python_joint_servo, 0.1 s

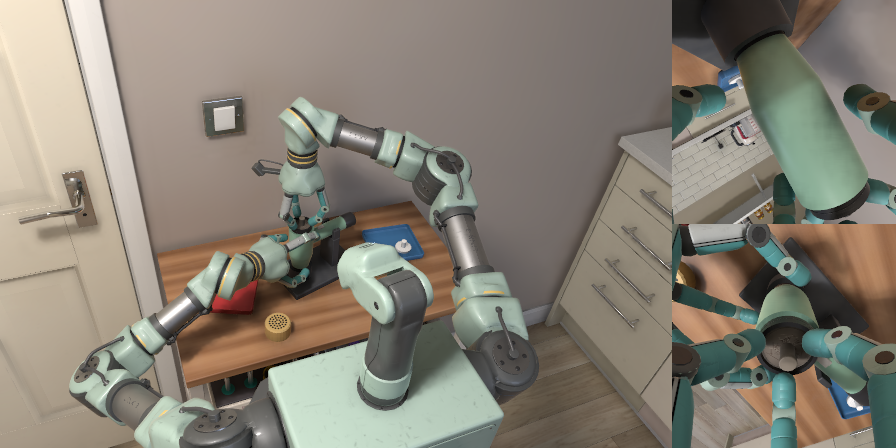R joints 108 16 -88 74 -120 126 -104, 546 -63 1008, 0 0 -100, 50 -86 0, 31, tips 0 -23 147, 20 12 147, -20 12 146. L joints 58 29 -57 118 -145 57 94, 530 -59 932, 46 -81 -37, 87 49 0, 87, tips 0 53 147, 45 -26 147, -43 -25 147. Torso joints 249. Base. Camera -346 254 1821, 69 -31 -66, -36 -93 6
right.servo_j([1.881, 0.271, -1.531, 1.295, -2.091, 2.205, -1.823])
right.gripper.move(0.031)
right.move_thumb(0.000, -0.023, 0.147)
right.move_index(0.020, 0.012, 0.147)
right.move_middle(-0.020, 0.012, 0.146)
left.servo_j([1.004, 0.511, -1.000, 2.062, -2.527, 1.003, 1.632])
left.gripper.move(0.087)
left.move_thumb(0.000, 0.053, 0.147)
left.move_index(0.045, -0.026, 0.147)
left.move_middle(-0.043, -0.025, 0.147)
torso.move(0.249)
base.move(0.000, 0.000, 0.000)

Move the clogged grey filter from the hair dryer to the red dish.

right.gripper.move(0.030)
right.move_thumb(0.000, -0.023, 0.146)
right.move_index(0.020, 0.012, 0.146)
right.move_middle(-0.021, 0.012, 0.147)
left.servo_j([1.010, 0.492, -1.004, 2.040, -2.531, 1.002, 1.630])
left.gripper.move(0.080)
left.move_thumb(0.000, 0.050, 0.147)
left.move_index(0.041, -0.024, 0.147)
left.move_middle(-0.040, -0.023, 0.147)
